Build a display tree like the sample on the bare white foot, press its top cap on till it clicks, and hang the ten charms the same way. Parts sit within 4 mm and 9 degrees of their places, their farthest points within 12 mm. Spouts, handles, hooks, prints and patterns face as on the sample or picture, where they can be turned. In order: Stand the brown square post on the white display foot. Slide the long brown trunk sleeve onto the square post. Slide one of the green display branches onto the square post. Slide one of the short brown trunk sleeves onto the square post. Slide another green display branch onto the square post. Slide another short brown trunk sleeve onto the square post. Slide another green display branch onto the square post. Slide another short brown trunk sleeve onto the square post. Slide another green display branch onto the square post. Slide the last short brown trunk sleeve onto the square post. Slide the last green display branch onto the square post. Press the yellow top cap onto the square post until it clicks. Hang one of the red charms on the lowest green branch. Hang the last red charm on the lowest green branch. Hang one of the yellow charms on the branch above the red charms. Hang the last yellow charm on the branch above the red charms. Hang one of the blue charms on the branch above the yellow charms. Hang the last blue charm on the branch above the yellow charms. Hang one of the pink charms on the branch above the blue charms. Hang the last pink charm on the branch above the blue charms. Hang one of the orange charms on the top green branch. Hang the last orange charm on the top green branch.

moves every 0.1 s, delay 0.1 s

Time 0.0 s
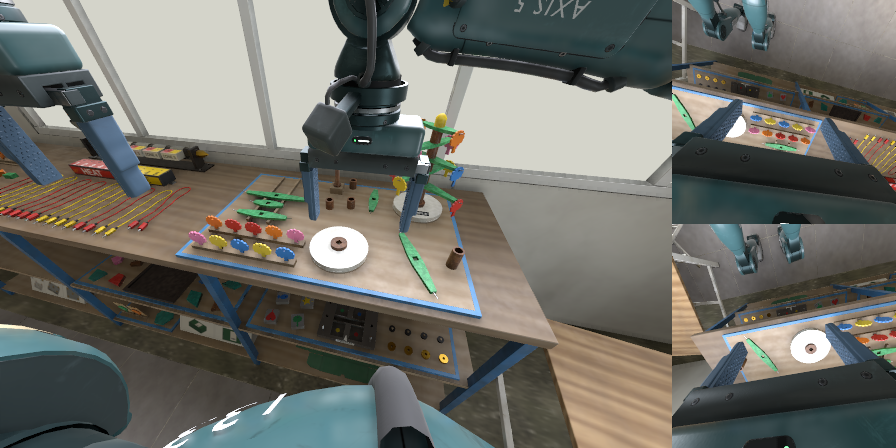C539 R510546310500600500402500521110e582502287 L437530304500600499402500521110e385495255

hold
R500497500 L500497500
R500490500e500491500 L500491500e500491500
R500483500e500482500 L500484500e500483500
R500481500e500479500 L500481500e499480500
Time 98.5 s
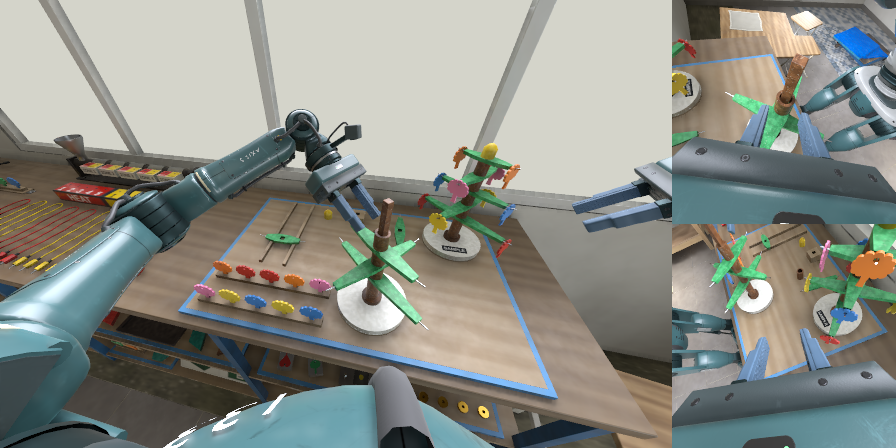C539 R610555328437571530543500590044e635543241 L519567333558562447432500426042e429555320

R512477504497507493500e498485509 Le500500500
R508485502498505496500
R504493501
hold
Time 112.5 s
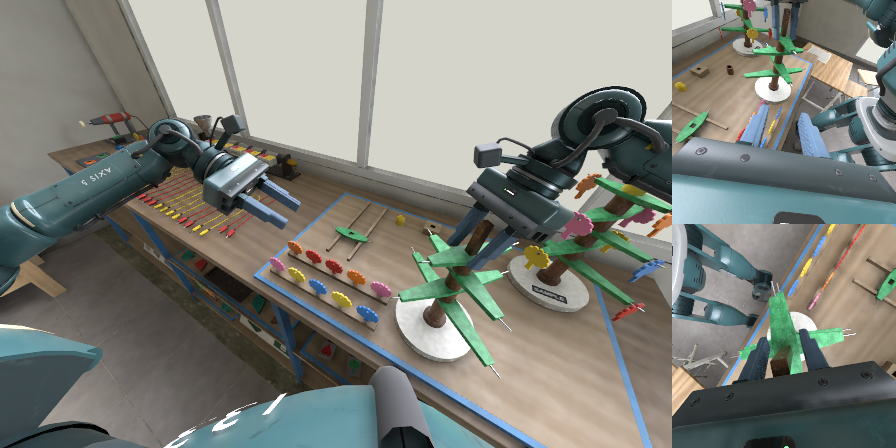C539 R554566314460591491478500598042e625539265 L485560328583549474470500405042e387553292

R501497500
R504491501
R508483502
R513474503e501488498
R518470504e502486496
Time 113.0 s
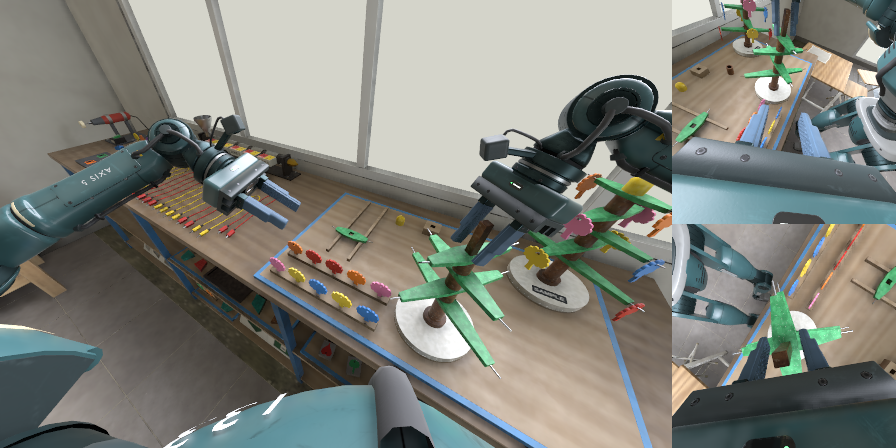C539 R556563314460591491478500598042e625537265 L485560328583549474470500405042e387553292

R522471505e502485495
R520477504e501490497
R515483503
R508491502
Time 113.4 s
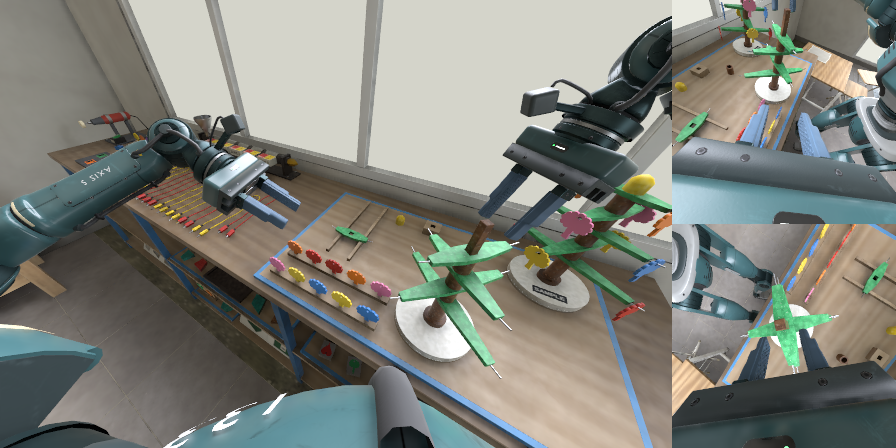C539 R564551315460591491478500598042e626532264 L485559328583549474470500405042e387553292

R504496501
hold
R500500500
hold
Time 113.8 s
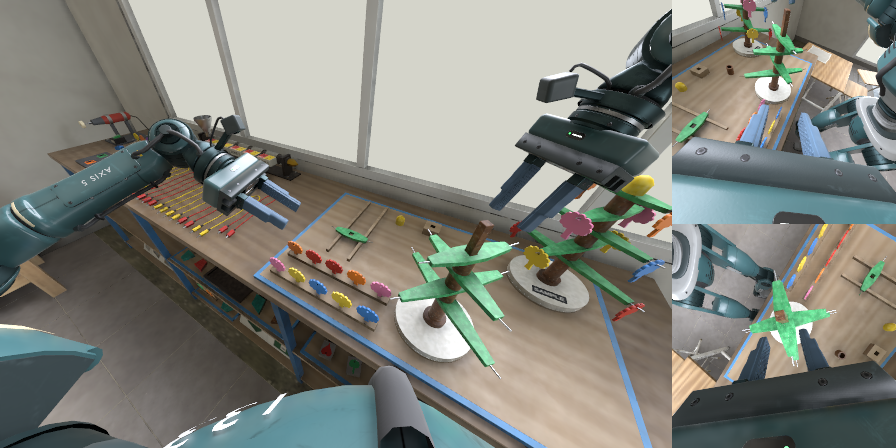C539 R566549316460591491478500598042e625531264 L485560328583549474470500405042e387553292

B500501498
B500505491
B500510480
B500516469
B501521460
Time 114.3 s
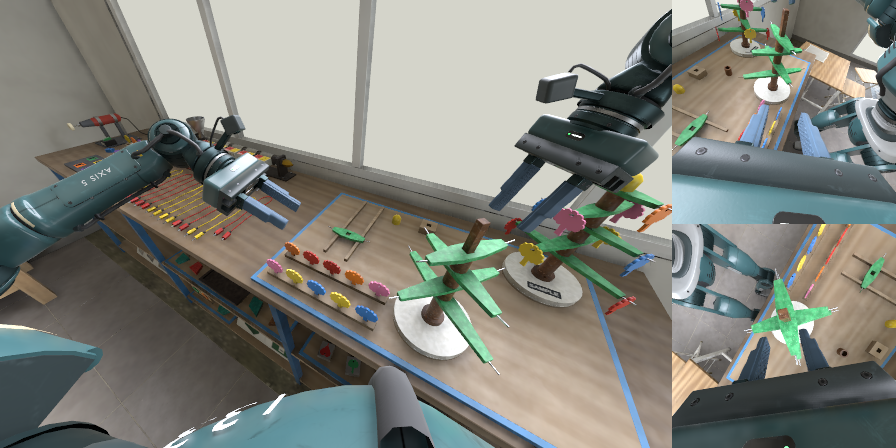C539 R566549316460591491478500598042e626531265 L485560328583549474470500405042e387553290

B501526452
B502530444
B502533438
B502536433
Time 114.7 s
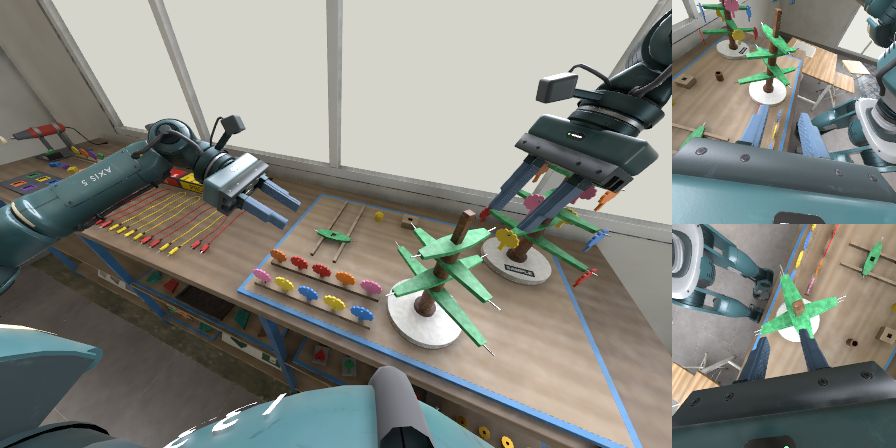C539 R566549316460591491478500598042e626531266 L485560328583549474470500405042e387553289

B502537429
B502538428
B503538428
B502537430
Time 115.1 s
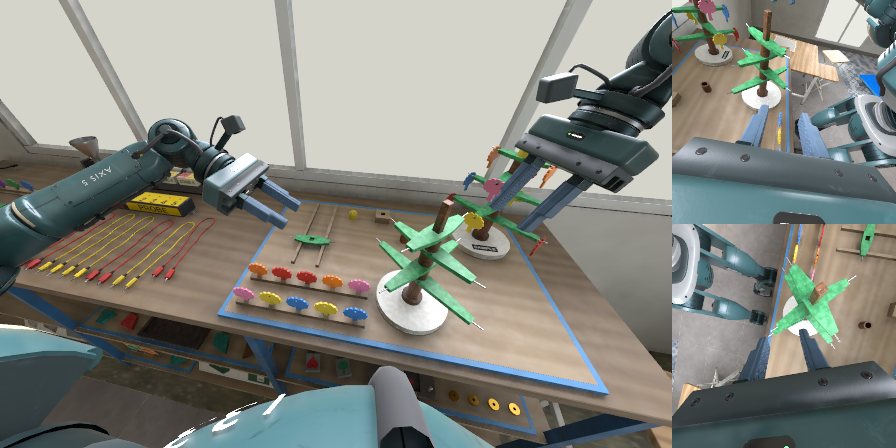C539 R566549316460591491478500598042e626531266 L485560328583549474470500405042e387553289

B502536433
B502533438
B502530444
B501525451
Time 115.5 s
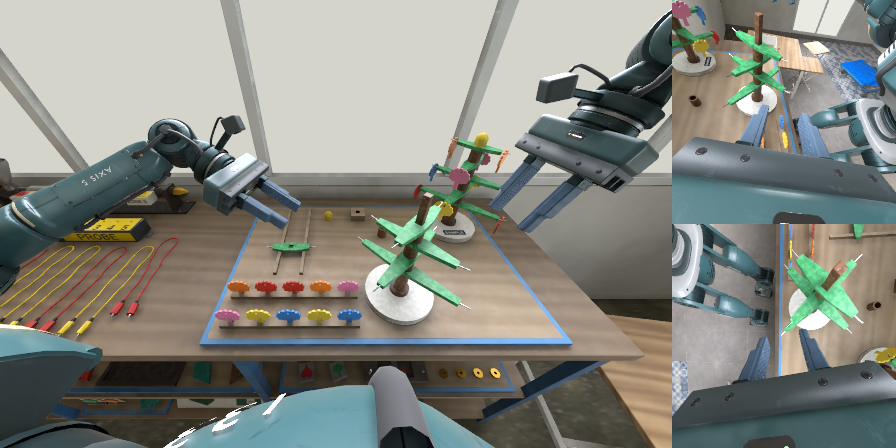C539 R566549316460591491478500598042e626531266 L485560328583549474470500405042e387553289

B501521460
B501516470
B500511480
B500505490
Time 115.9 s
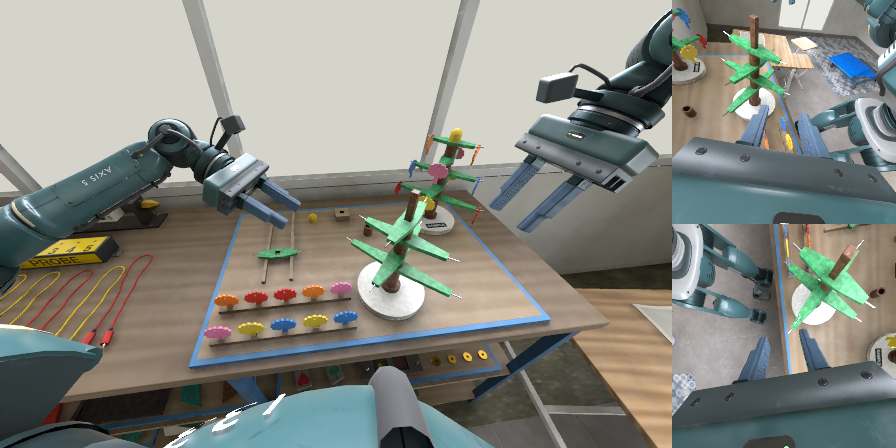C539 R566549316460591491478500598042e626531264 L485560328583548474470500405042e387553291

hold
hold
hold
hold
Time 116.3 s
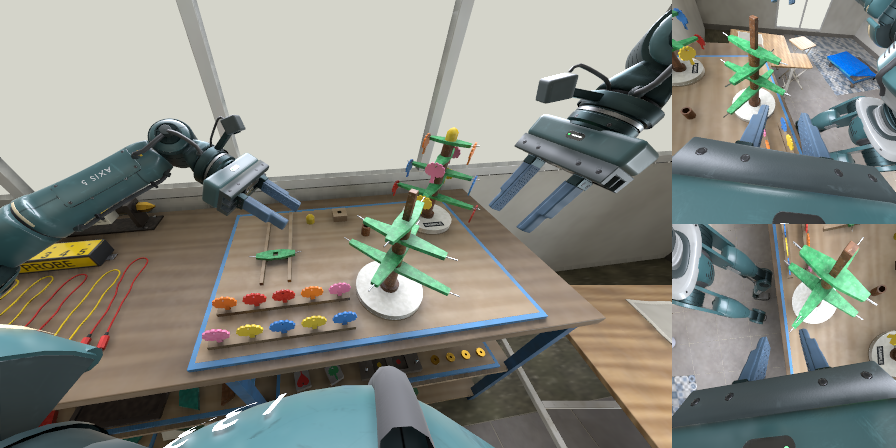C539 R566549316460591491478500598042e625531264 L485560328583549474470500405042e387553292

R506504501500502501500 L503504506500498500500
R514510504500504502500 L508510514500495501500
R525518507499507503500 L514518525500492502500
R534523509499510504500 L518524533500489502500
R541528510499512504500 L522529539500486502500
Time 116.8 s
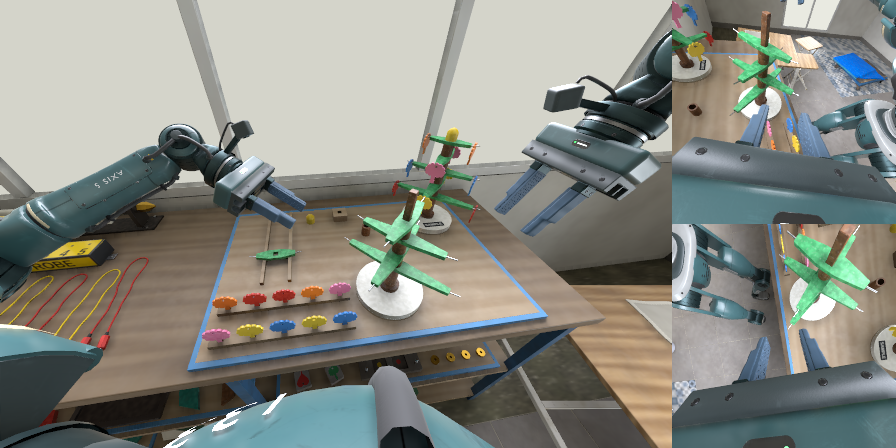C539 R571553318458590493483500599042e628533260 L488564333584550479476500403042e389554294

R544530511500513505500 L524532543500485502500
R545531512500513505500 L524533544500485502500
R546531513500513505500 L524534544500485503500
R546531513501513505500 L525534544500485503500
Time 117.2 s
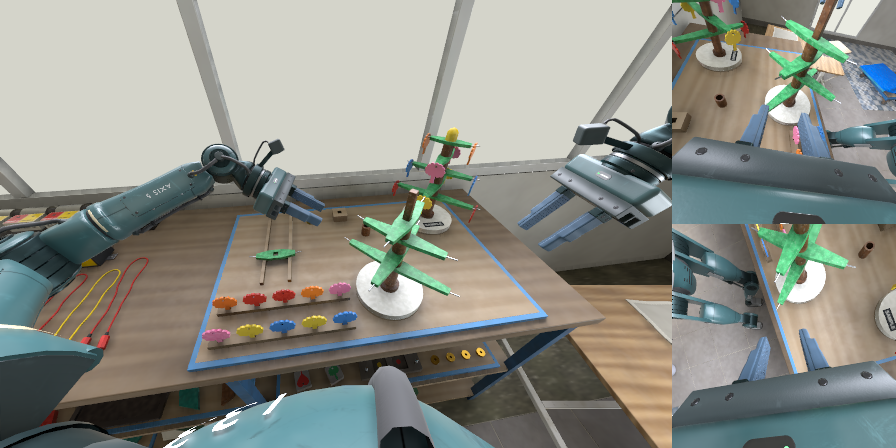C539 R589565322451587500501500600042e632540251 L497576350585552496495499400042e397560301

R545531512501513505500 L525535544500485503500
R542529511501512505500 L524535542500484503500
R537525510501511504500 L524536542500484504500
R527518508501509502500 L524537541499485504500
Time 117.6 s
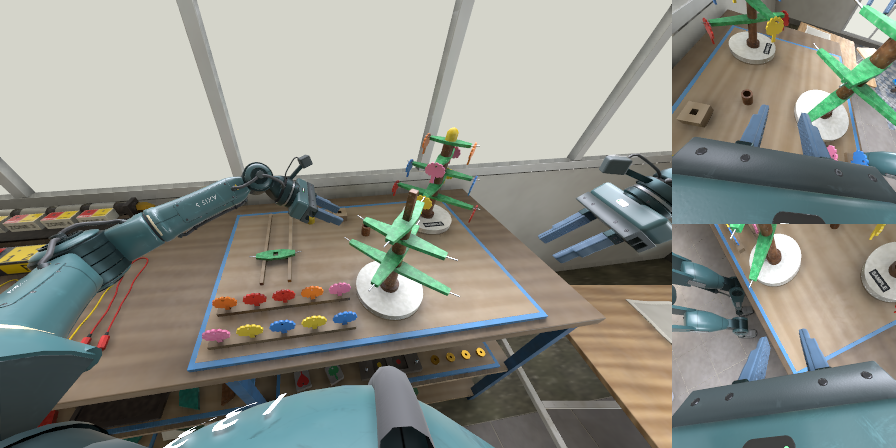C539 R608578327445583511519500598042e634544247 L507591368582556513516500401042e409565308

R518512506501506501500 L523537540499486503500
R509506503 L521535536499487503500
L519531530499489503500
L516523520500492502500
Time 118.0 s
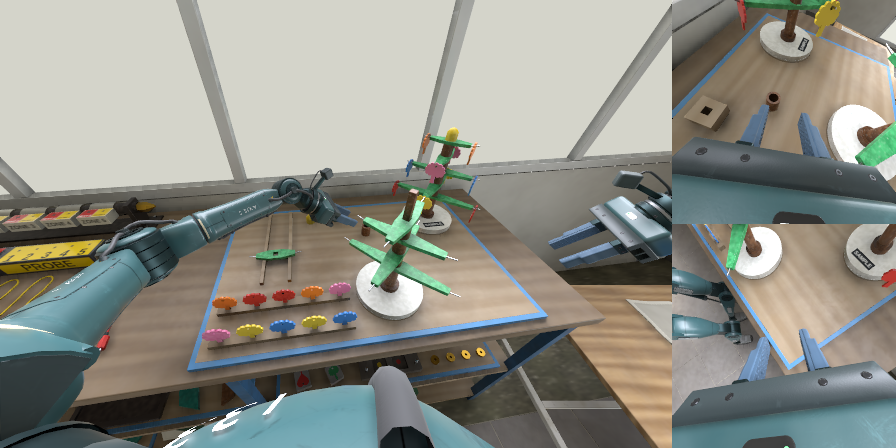C539 R616583330444581517528500596042e634546246 L517606384575560527534499406042e424569314

L511516512500496501500
L505508506
L502503502
hold
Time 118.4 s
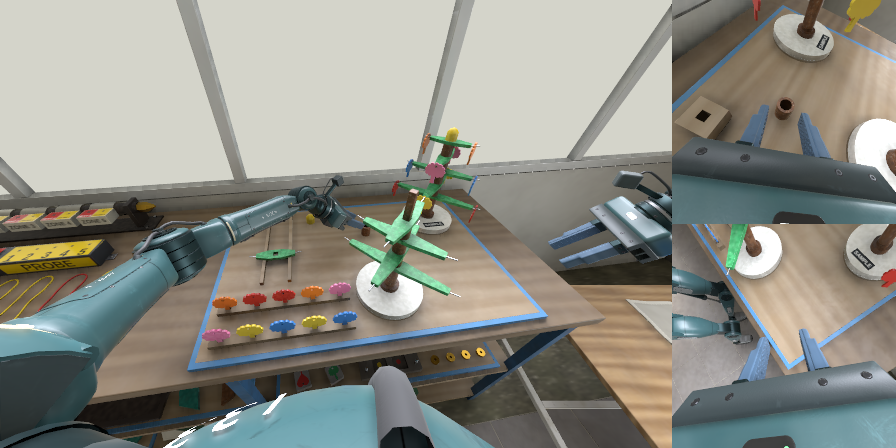C539 R616583330444581517528500596042e634546246 L522613390572562532541500409042e433570316

hold
hold
L503504500
L507509500
L512515501
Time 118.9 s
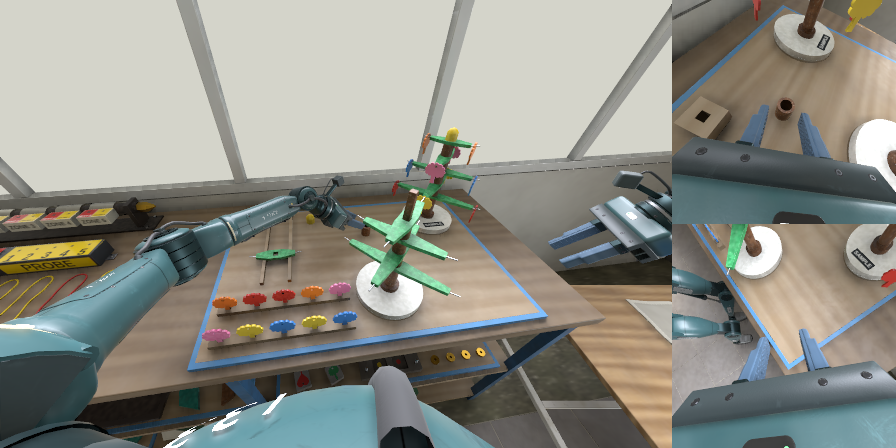C539 R616583330444581517528499596042e634546246 L523613390572562532541500409042e434570316

L514518503
L515520505
L514518506
L511514504
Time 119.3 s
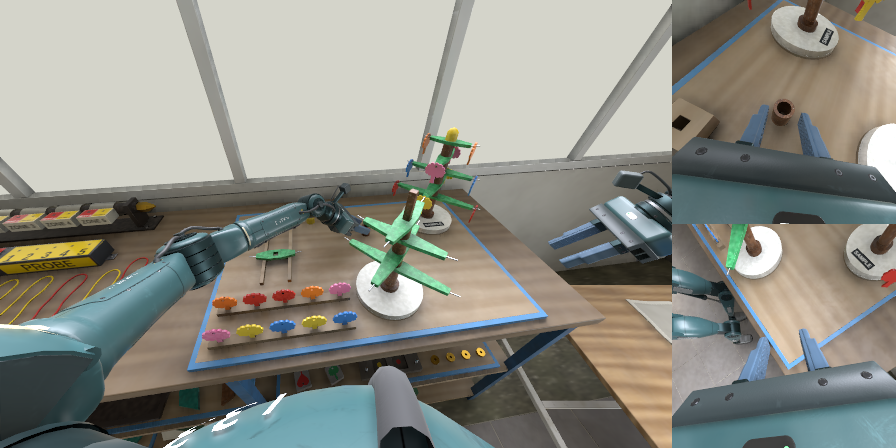C539 R616583330444581517528499596042e634546246 L528620391572562532541500409042e442573316

L507509503
L503505501
hold
L500500500
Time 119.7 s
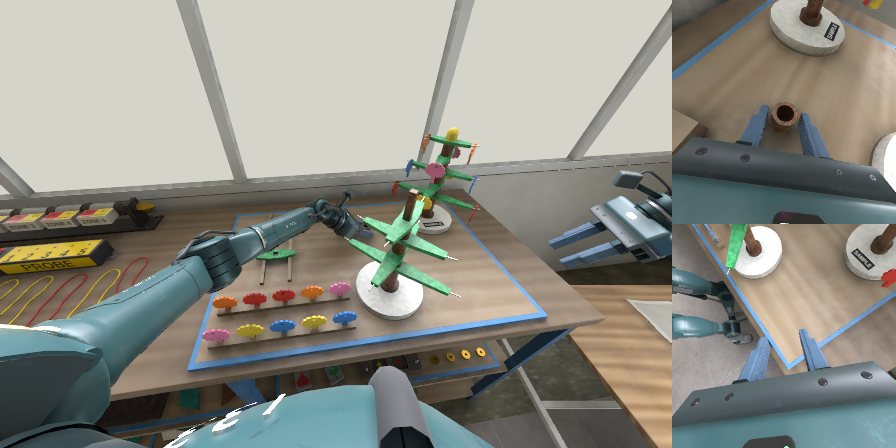C539 R616583330444581517528499596042e634546246 L531625392572562532541500409042e448574315

L500500501500500500460
L500500501500500500460
L500499500500500500463
hold
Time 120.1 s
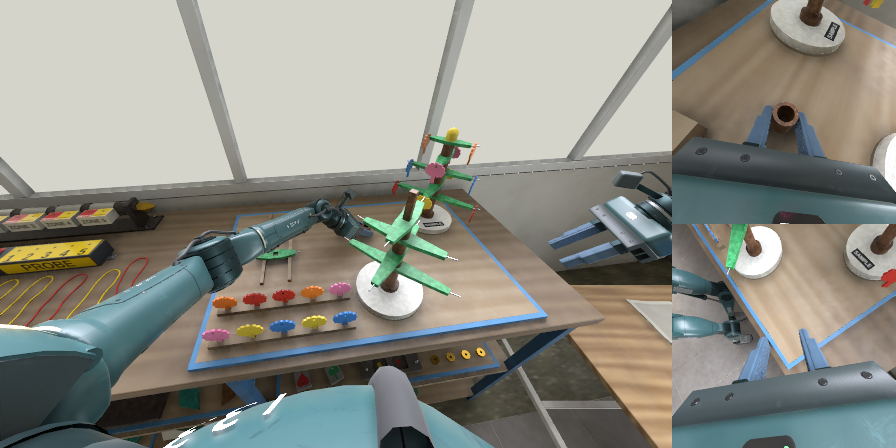C539 R616583330444581517528499596042e634546246 L531625392572562532541500409030e449574315

L500500500
hold
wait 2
L500492500
L500483500
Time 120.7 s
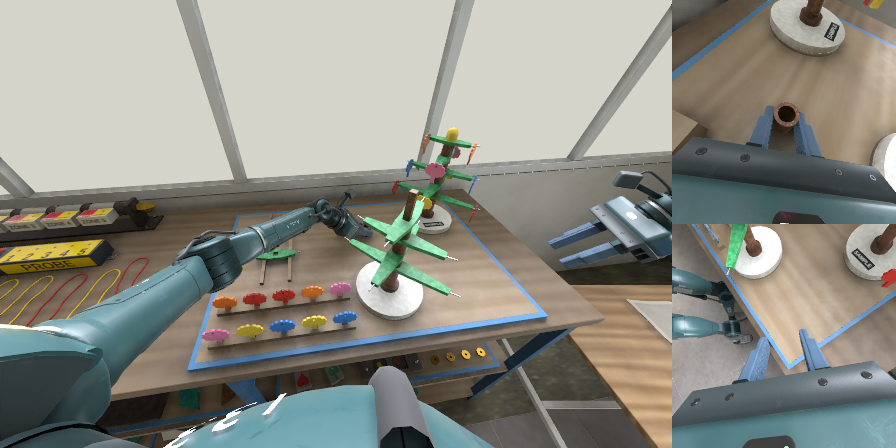C539 R616583330444581517528500596042e634546246 L531625392572562532541500409029e448574315

L501471498500499500500
L504463495500498500500
L507454491500497499500
L509450486500496499500
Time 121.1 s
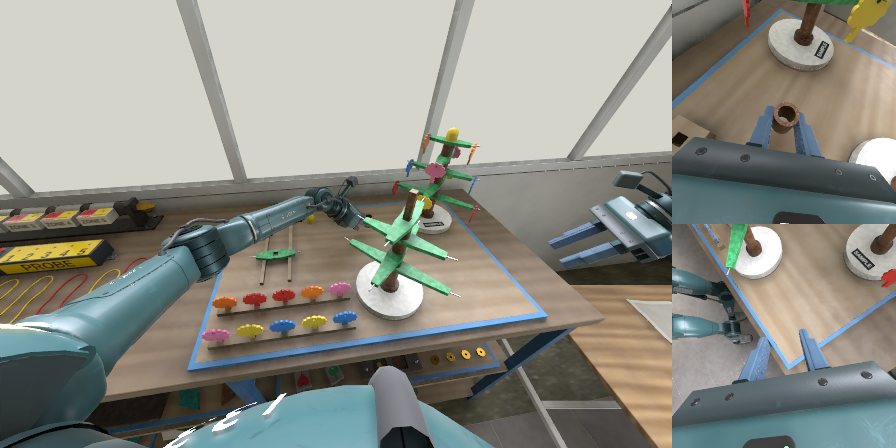C539 R616583330444581517528500596042e634546246 L532612391571561534543500410029e443570317

L510449483500496499500
L510449482500495499500
L510450481500494499500
L510450479500494499500
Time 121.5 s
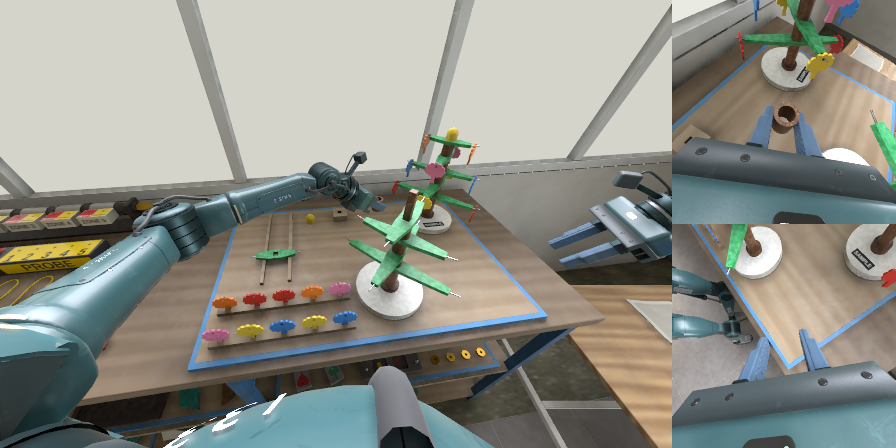C539 R616583330444581517528500596042e634546246 L536591384570560539548500413029e436560320

L508452477500493500500
L507453475500493500500
L506455472500492500500
L506457469500491500500e501476503
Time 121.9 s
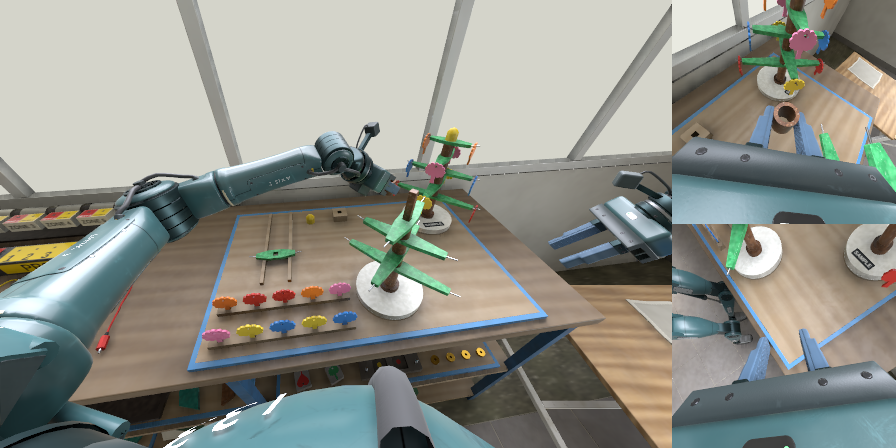C539 R616583330444581517528500596042e634546246 L540571374566560546557500418029e434551322

L507459465499490500500
L507461463499490500500
L507464462499489500500
L507467462499488500500
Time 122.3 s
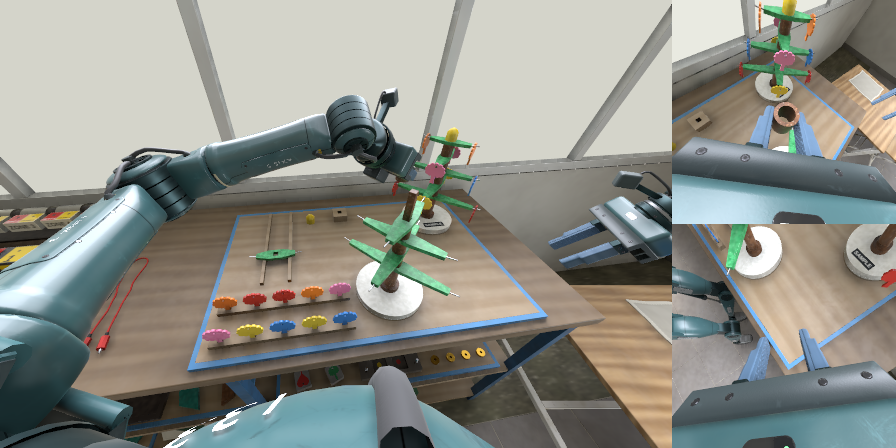C539 R616583330444581517528500596042e634546246 L542554359559560554568500427029e437541323

L505474464499489501500
L503481469499490501500
L499491476499493501500
L497499483
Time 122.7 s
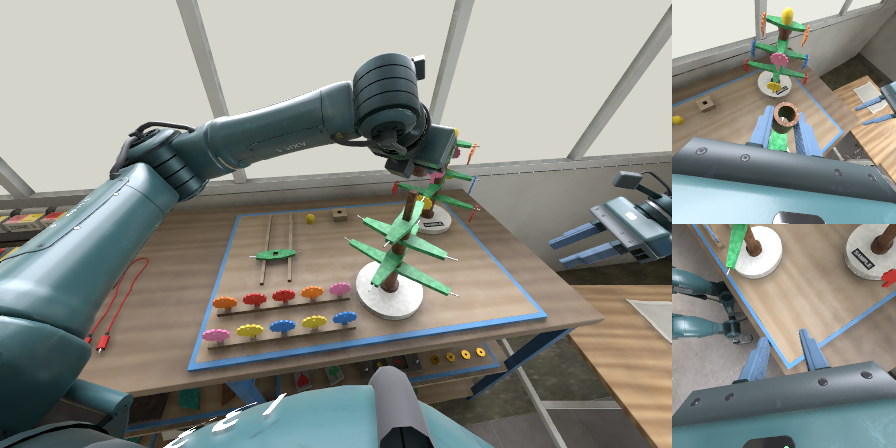C539 R616583330444581517528500596042e634546246 L544544346549561562578500438029e445533324

L497502492499499500500
L498502498
hold
hold
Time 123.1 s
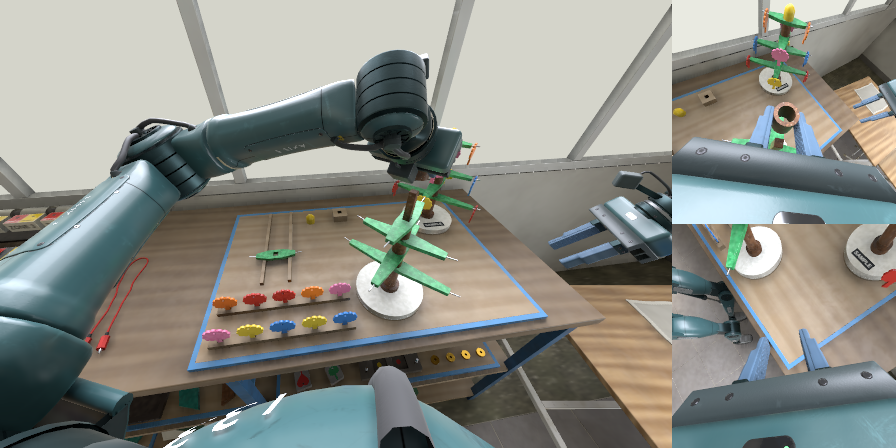C539 R616583330444581517528500596042e634546246 L542545342548562563580500439029e446532324

hold
L497500495
L494501490
L492503487
L492506488
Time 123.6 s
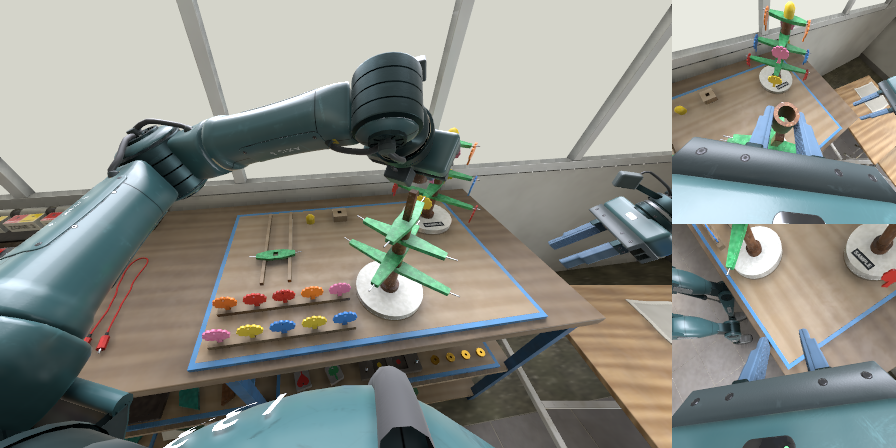C539 R616583330444581517528500596042e634546246 L541545340548561563579500439029e445532324

L495510493
L498511498
L500510500
L500507500
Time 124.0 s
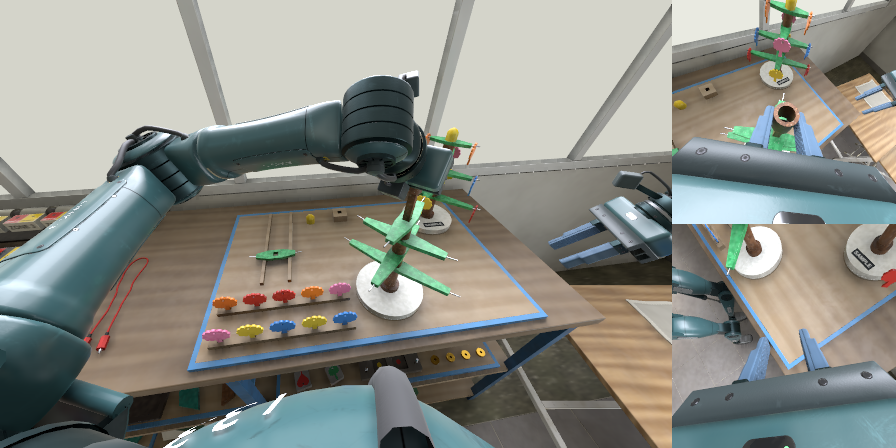C539 R616583330444581517528500596042e634546246 L539549337548562562579500439029e443534324

hold
L500501500
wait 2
L500506501
L500513501
